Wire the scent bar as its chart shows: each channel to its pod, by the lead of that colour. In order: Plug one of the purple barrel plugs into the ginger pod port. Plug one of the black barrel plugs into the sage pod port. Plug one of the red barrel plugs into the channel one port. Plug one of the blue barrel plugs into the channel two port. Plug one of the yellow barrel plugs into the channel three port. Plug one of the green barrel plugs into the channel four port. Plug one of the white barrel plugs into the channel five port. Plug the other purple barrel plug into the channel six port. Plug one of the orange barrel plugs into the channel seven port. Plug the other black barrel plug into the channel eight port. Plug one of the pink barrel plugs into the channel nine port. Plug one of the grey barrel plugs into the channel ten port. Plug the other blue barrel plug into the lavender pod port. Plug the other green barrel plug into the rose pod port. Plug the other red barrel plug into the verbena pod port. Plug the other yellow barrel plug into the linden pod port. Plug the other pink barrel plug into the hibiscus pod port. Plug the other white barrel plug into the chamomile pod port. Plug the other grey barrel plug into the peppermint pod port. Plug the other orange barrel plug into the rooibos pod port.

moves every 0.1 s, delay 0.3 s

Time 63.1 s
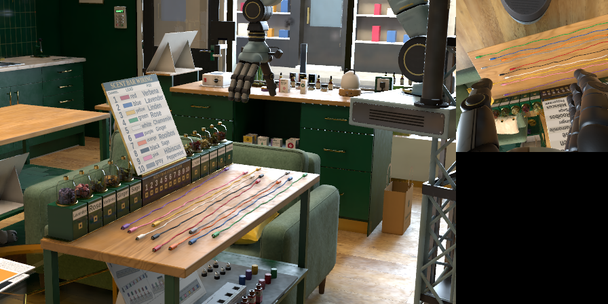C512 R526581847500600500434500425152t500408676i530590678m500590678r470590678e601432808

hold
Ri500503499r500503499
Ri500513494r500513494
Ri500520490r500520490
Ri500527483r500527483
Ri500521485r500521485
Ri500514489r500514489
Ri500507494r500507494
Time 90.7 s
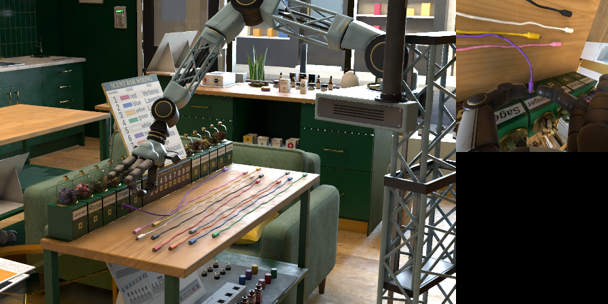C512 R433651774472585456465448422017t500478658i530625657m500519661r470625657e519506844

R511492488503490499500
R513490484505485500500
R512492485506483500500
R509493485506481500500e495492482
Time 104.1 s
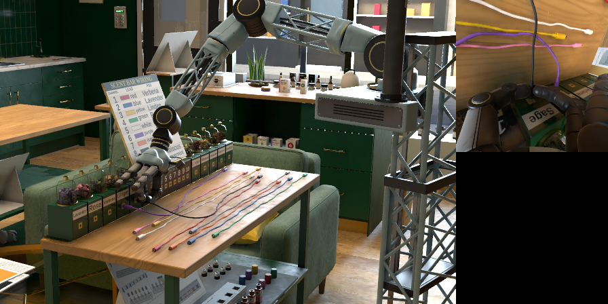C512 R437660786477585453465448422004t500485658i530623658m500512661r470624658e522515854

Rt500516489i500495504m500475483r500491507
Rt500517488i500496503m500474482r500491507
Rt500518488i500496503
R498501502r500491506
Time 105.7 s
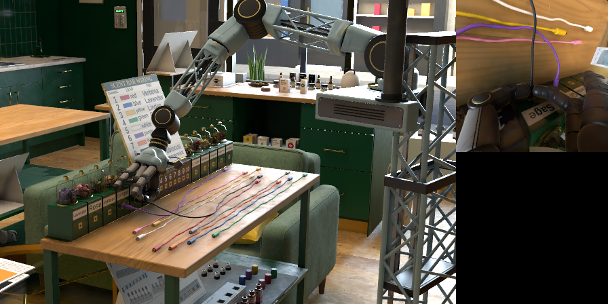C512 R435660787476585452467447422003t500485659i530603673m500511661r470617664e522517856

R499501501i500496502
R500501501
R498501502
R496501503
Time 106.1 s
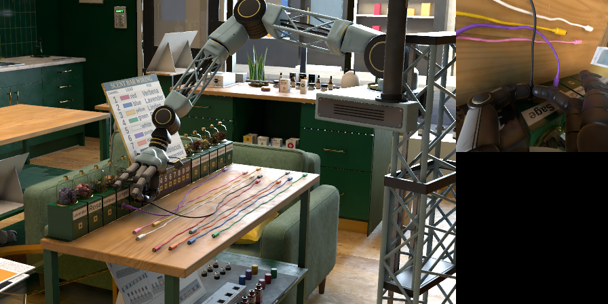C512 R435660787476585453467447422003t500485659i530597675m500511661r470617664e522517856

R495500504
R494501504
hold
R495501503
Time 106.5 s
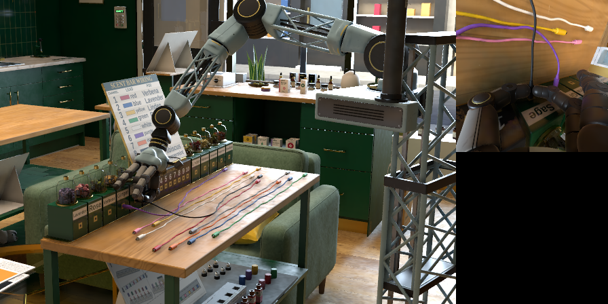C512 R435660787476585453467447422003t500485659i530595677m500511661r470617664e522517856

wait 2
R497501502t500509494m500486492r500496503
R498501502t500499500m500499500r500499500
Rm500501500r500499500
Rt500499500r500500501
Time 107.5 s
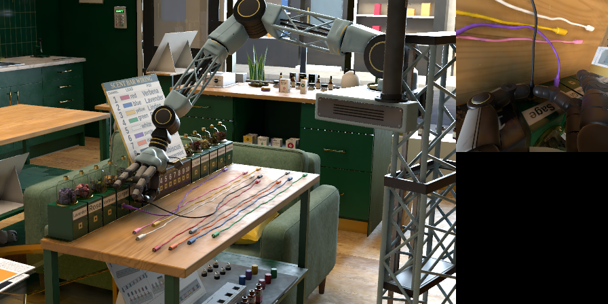C512 R435660787476585453467447422005t500484659i530595677m500512661r470618662e522516855

R507487506t500496499i500520488m500506499r500505496
R510484506t500499499i500520487r500507494
R513484505i500514489r500506495
R514486504i500510492r500502498
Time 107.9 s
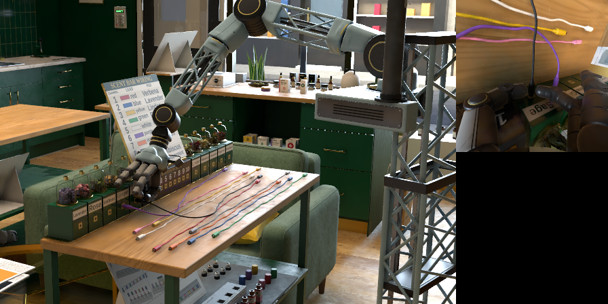C512 R435658788476585454466448422016t500478659i530605672m500518660r470619662e522514855

R509491503i500505496r500503497
hold
Rr500503497
Ri500502498
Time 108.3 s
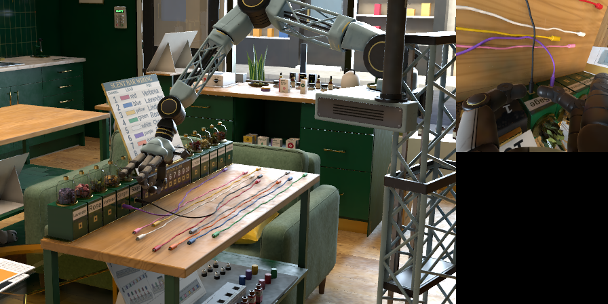C512 R441652790477585454465448422018t500478658i530621660m500519660r470622659e526507858

R501499500
R506497502500501500500
R515493505501503499500
R526490512502507499500r500504496
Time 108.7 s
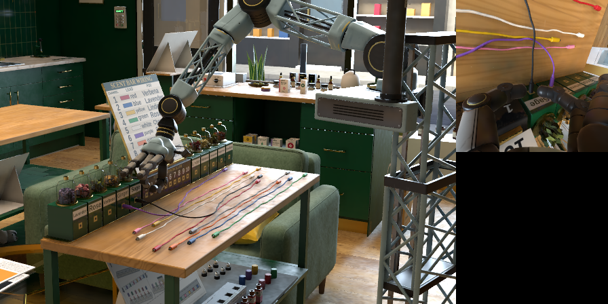C512 R441652790477585453465448422018t500478658i530624657m500519660r470622659e526507858

R534488520504512499500
R538489527505516499500
R538491530506518499500
R537495533506518498500
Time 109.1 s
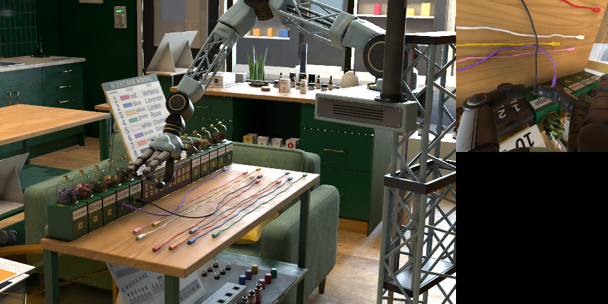C512 R449648794474587458458450424018t500478658i530625657m500519660r470622659e531497859

R536497535506518497500
R535498537506519497500
R534498537506519497500
R533499537506519496500
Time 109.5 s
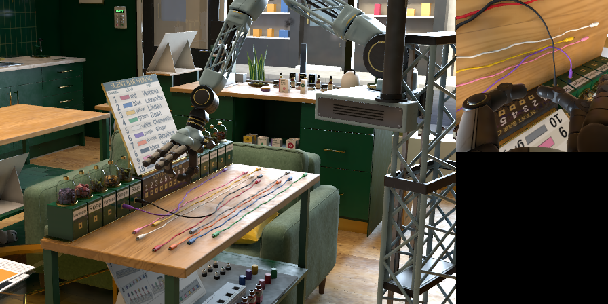C512 R464646808467590472439457434018t500478658i530625657m500519660r470622659e536482854

R533500537506519495500e503480480
R533500537505519495500e502483482
R533500538505519495500e501485481
R532500537505519495500e499486480
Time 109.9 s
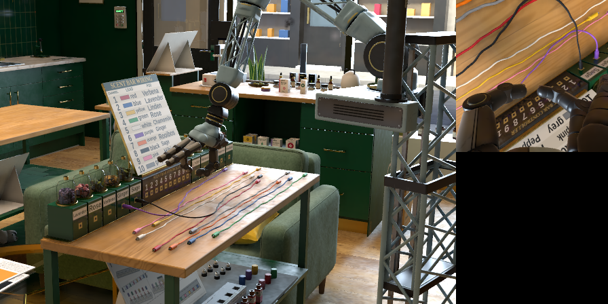C512 R478645823465593488421464450018t500478658i530625657m500520660r470622659e539472848

R532500537505519494500
R532500537504519494500
R532500539504519494500
R532501538504519494500
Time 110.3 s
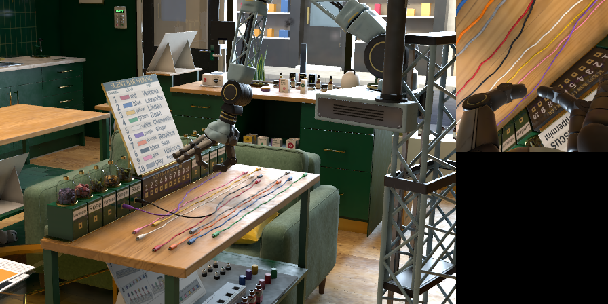C512 R489645837469595500410471469018t500478658i530625657m500520660r470622659e540468844

R532501537503519494500
R531501537503519493500
R531502539502519493500
R531504538502519493500
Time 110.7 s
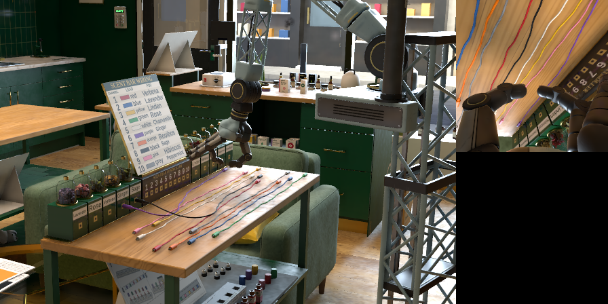C512 R504645854479597513402480496018t500478658i530625657m500520660r470622659e540464839

R532506538502519493500
R530509536501517494500
R527511532501514495500
R523513527501510496500
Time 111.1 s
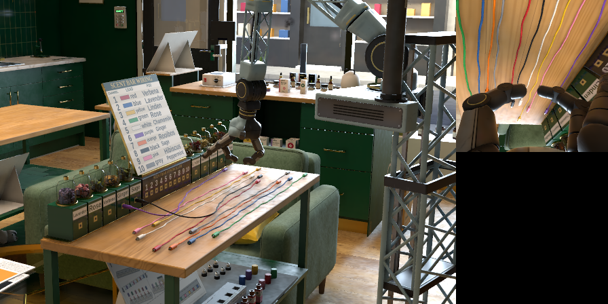C512 R518647870492598519403488522018t500478658i530625657m500520660r470622659e538466836

R518512520500506497500
R512510512
R505505506
hold
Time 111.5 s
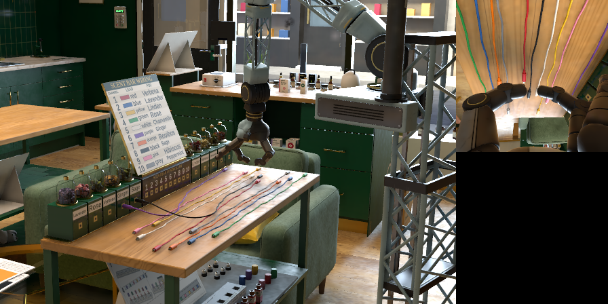C512 R527651881500598520407493536018t500478658i530625657m500520660r470622659e535471840

R499499499501500500500
hold
R500500500
R501502500t500502500m500499500r500503497
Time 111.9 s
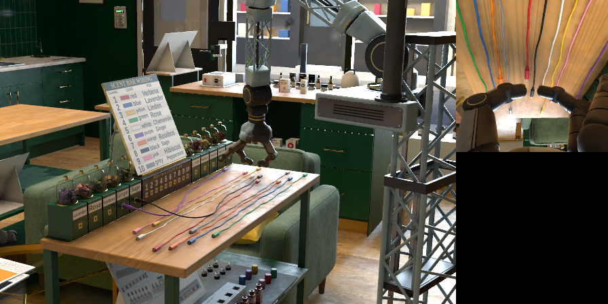C512 R528653883501598520407494537018t500478658i530625657m500520660r470622659e535472842

R502509500m500498499r500502498
R503518499t500506497i500495504m500490495r500500499
R504526500500501500500t500502500i500499500m500498500r500503497
R504529500t500503498i500499501m500495498r500503497
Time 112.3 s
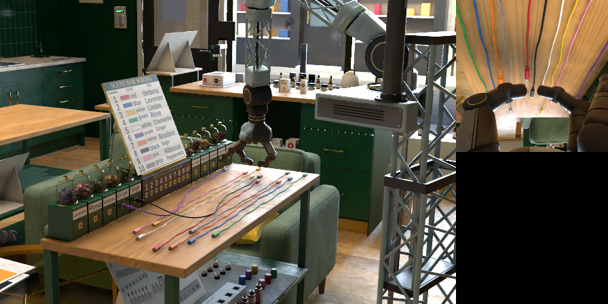C512 R529654882501598520407493537016t500480658i530625657m500519660r470621660e535473842

R503527500t500508496i500495504m500489495r500501499
R502523499t500499500i500502499m500500501r500505495
R501518500t500498502m500506504r500505496
R501513499t500496503m500508505r500505496
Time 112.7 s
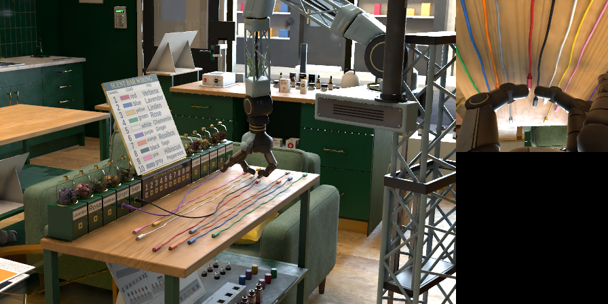C512 R530665882502598520408494538004t500484656i530622659m500511656r470619662e532483848

R501509499i500501499m500506505r500505496
Rr500504496
hold
Rt500497503i500502498m500502502r500503497
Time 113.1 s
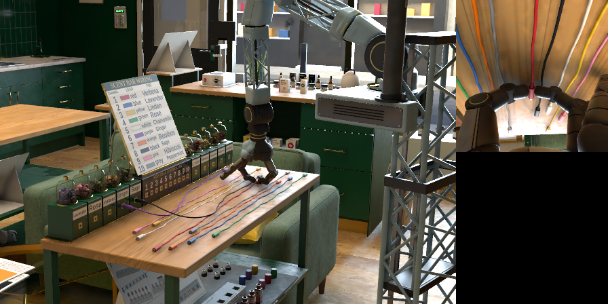C512 R530670882501598520408494538009t500483656i530625657m500515659r470622660e531487851

Rr500505496
Rt500501502i500502498m500498501r500504497
R500504500t500503502m500496501
hold
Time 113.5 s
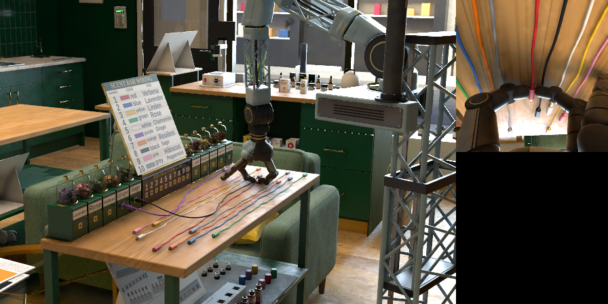C512 R530670882501598520408493538009t500483656i530623659m500515659r470622659e531487851

Rt500501500i500502498m500496498
Rt500501500i500500499m500495498r500498501
Ri500499501r500498502
Rm500495498r500498501
